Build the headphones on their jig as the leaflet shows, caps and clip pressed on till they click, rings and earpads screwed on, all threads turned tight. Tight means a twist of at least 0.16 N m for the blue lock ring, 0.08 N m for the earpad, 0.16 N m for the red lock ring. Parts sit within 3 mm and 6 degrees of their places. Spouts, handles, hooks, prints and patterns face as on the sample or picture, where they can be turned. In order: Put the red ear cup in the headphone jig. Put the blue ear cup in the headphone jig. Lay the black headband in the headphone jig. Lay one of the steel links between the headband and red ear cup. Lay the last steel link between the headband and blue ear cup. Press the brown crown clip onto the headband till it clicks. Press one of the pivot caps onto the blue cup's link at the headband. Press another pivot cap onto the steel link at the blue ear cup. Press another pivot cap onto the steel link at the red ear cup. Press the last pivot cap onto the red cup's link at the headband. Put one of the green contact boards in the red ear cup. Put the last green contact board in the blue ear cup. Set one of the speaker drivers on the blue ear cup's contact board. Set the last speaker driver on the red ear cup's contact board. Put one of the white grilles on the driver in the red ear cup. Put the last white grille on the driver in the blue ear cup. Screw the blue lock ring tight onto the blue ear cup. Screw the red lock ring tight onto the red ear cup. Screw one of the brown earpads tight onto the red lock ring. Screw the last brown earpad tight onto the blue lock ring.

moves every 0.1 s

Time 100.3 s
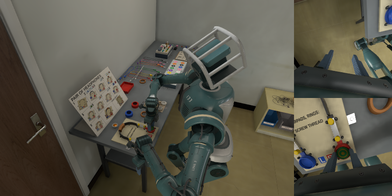C538 R506732461501600500545500589038e520686534 L496724382500600500573500568057e530662315

hold
R500501500500500501511
hold
R500501500
hold
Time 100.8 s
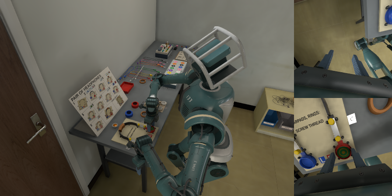C538 R506732461500600500545500589048e520686534 L496724382500600500573500568057e530662315

R501496504500500499505
R501488511
R502484525
R503488543
R505494557
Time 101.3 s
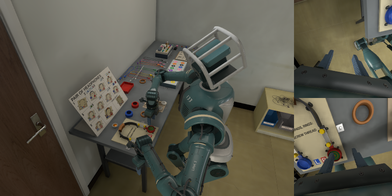C538 R507727474500600500545500589053e525682543 L496724382500600500573500568057e530662315

R505497563
R506499564
R505500564501499501500
R505503562
R504505557
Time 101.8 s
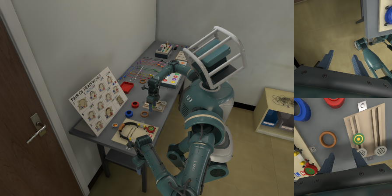C538 R510727507499600500545500589053e550676566 L496724382500600500573500568057e530662315

R504508547
R503513533
R501512520
R501507509
hold
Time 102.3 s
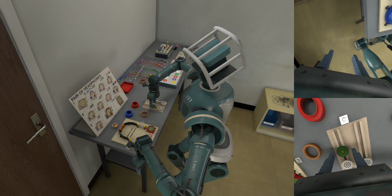C538 R511732519500600500545500589053e564673572 L496724382500600500573500568057e530662315

hold
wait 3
R499500499
hold
hold
hold
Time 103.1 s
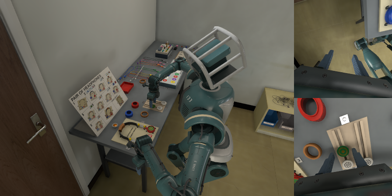C538 R511732519500600500545500589053e563673572 L496724382500600500573500568057e530662315

R500502499 L497500486
R500505499 L493500471
R500507499 L491500457
R500508500500501500479 L490500452499500500500
R500506500 L490500456
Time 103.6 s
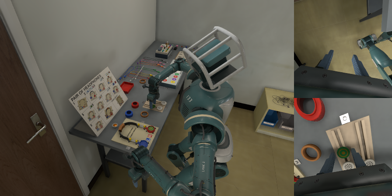C538 R511735519500600500545500589045e563674572 L492724364500600500573500569057e542658311

L492500466
L496500481
L499500493
R500500501
R500500501500499500493
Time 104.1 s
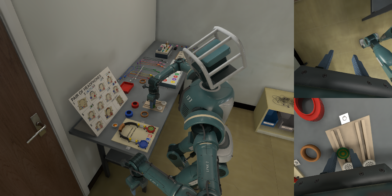C538 R511735519500600500545500589038e563675572 L491724357500600500573500569057e548656310

R500500500500500500504
R500498499
R499488495e495494500
R498478488
R494478469
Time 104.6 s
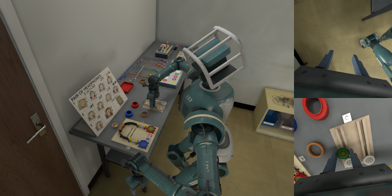C538 R510729515499600500546500589038e561673571 L491724357500600500573500569057e548656310

R491484450
R488491438
R487496434
R487500433499500499500
R487500433e449508450
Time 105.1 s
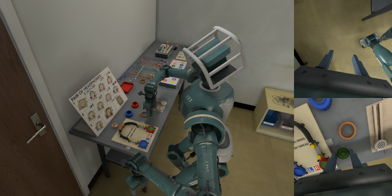C538 R504726483501600500546500589038e534680554 L491724357500600500573500569057e547656310

R487500433
R488499433
R488500433
R487500433
R488501437
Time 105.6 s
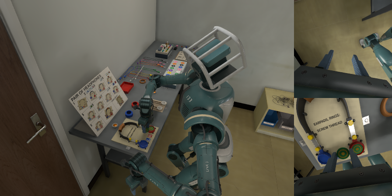C538 R497726448501600500546499589038e514681523 L491724357500600500573500569057e547656310

R489502443
R491505456
R493507468
R496506483
hold
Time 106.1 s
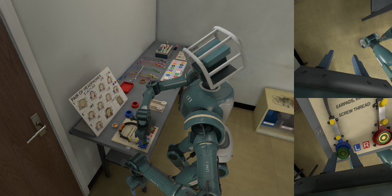C538 R494728430500600500546500589038e510681503 L491724357500600500573500569057e547656310

hold
hold
hold
R500503501
R500506502
R500509501
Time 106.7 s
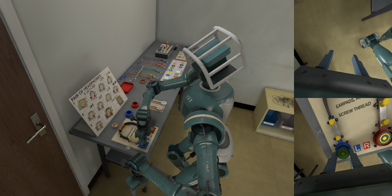C538 R494730431500600500545500589038e510682504 L491724357500600500573500569057e548656310

R500510500
R500508500
R500503500
hold
hold
R500500500501500500511
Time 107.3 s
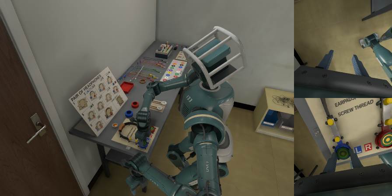C538 R494732431500600500545500589038e511683504 L491724357500600500573500569057e548656310

hold
hold
hold
R497494502499500500505
R492483507499501500500
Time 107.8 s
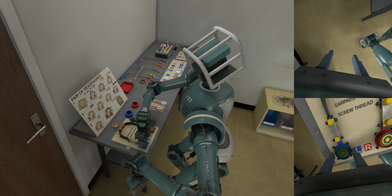C538 R493732431500600500545500589054e510683504 L491724357500600500573500569057e548656310

R479478517500503500500
R464482530500506500500
R452490540500507500500
R447496544500508500500
R446499545500508500500
